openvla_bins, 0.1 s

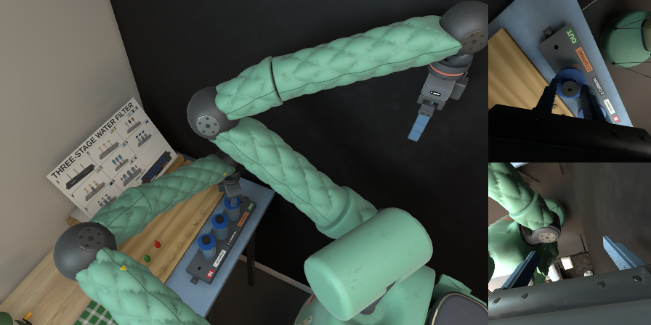R 387 -98 771, 2 64 77, 51 -66 54, 110. L -44 128 1255, 2 64 77, 31 73 -61, 38. Base. Camera 2059, -2 -64 -77

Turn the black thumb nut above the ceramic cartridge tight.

128 128 128 128 128 128 255 128 128 128 128 128 128 1 128 128 128
